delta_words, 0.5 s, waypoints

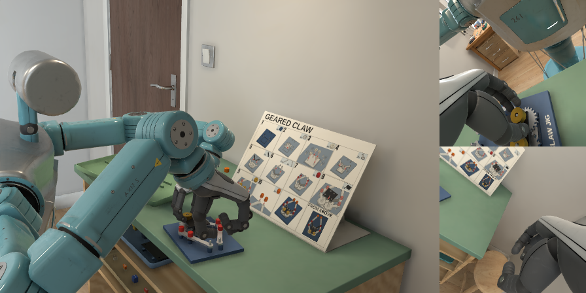R 21 367 654, 0 100 0, 90 0 44, 8, tips 18 30 107, 18 63 108, 6 43 74. L -61 517 1045, 0 100 -1, 59 1 81, 30, tips 15 -24 124, 24 -69 125, 6 -70 125. Base. Camera 574, 1 30 95, 100 -5 0

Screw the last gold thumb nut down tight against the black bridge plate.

R right 0t500499500i500500500m500500500 L right 1 up 2 near 1 ccw 40 open 1t500501500i500500500m500499500 B500500500
